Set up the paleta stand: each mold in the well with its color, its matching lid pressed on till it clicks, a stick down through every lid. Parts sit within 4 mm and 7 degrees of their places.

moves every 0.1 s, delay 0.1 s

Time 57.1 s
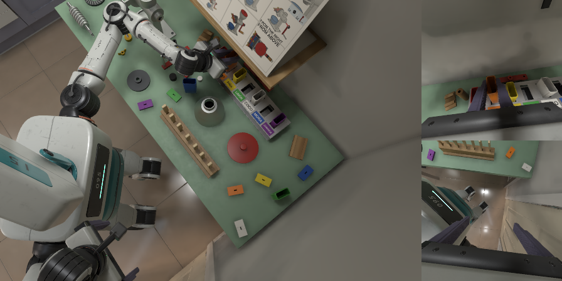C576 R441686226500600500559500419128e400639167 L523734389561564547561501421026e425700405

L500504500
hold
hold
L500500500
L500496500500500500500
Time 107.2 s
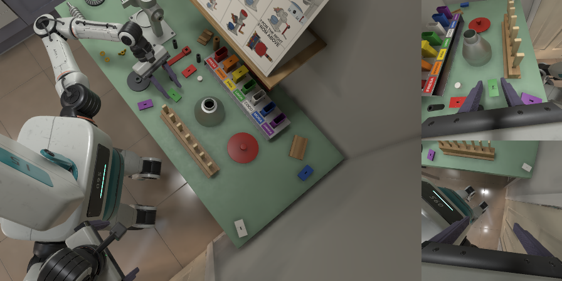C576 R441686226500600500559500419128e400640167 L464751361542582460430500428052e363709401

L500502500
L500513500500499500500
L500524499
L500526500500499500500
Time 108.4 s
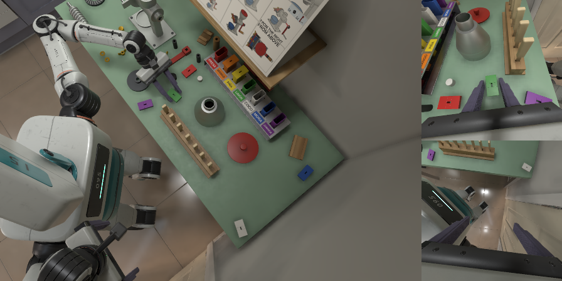C576 R441686226500600500559500419128e400639166 L464762361542582460431500427031e362709400

L501498500
L503490501500498500500
L508479501500495500500
L520471503500489500500
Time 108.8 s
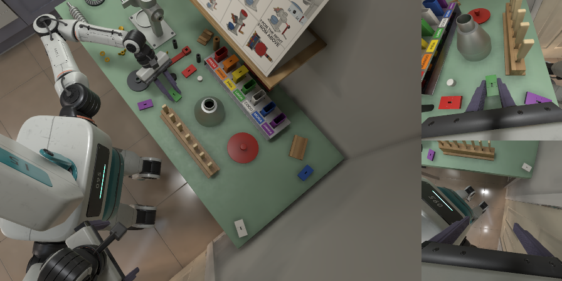C576 R441686226500600500559500419128e400639166 L465759362542582461433500426031e363708401

L533467505500483500500
L540467506500480499500e538495515
L543468505500478499500
L544471505500475499500
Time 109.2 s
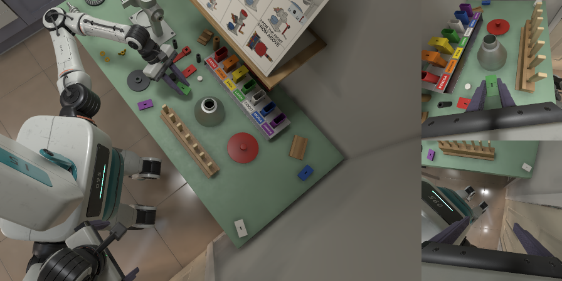C576 R441686226500600500559500419128e400639166 L477747363549582471450500413031e374706406

L546475504500473499500
L548479503500472499500
L548482503500471500500
L549486503500470500500
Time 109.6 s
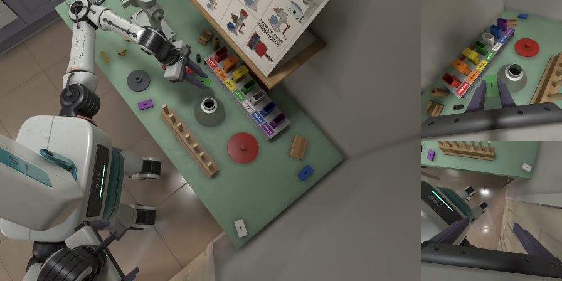C576 R441686226500600500559500419128e400639166 L497736365557582493487501401031e399701410

L550491502500470499500
L550494501500472499500e567489477
L549496502500474499500e559487473
L546497502500476499500
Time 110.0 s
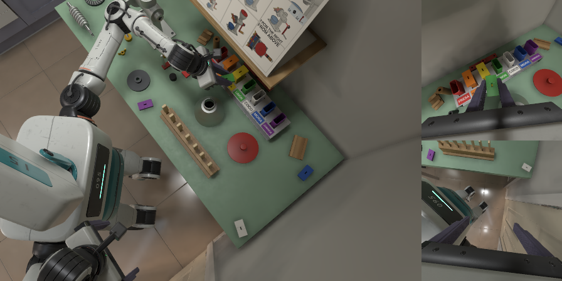C576 R441686226500600500559500419128e400639166 L519731365554582518531500405031e430696403

L541500501500480499500
L531503501500486499500
L520506501500491500500
L509505501500496500500
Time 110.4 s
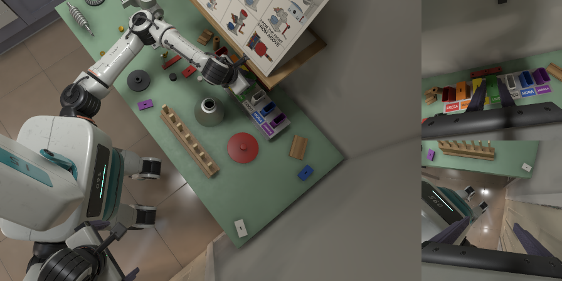C576 R441686226500600500559500419128e400639166 L537731365547582533558500418031e449693390

hold
hold
L500500501500500500500
L500501500
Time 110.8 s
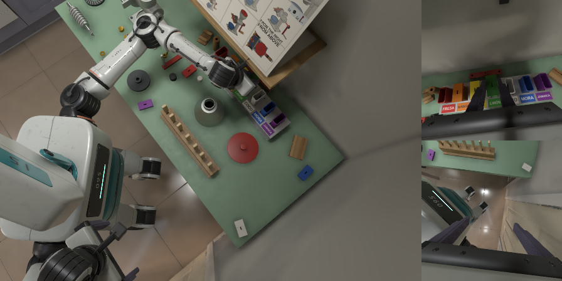C576 R441686226500600500559500419128e400639166 L539732366546582535561500420031e452693389

L499504499
L498508498
L499512499
L500514500
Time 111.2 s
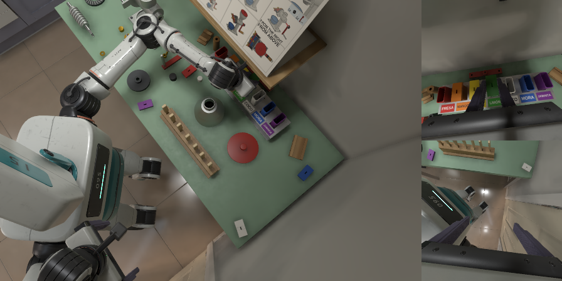C576 R441686226500600500559500419128e400639166 L539734365546582535561500421031e451694389

L500511500
L500507500
L500506500
L500505500
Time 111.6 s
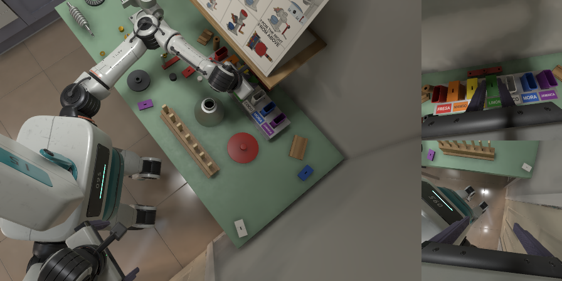C576 R441686226500600500559500419128e400639166 L539739365546582535561500421031e451696389

hold
hold
L500505500
L500509500499500501500
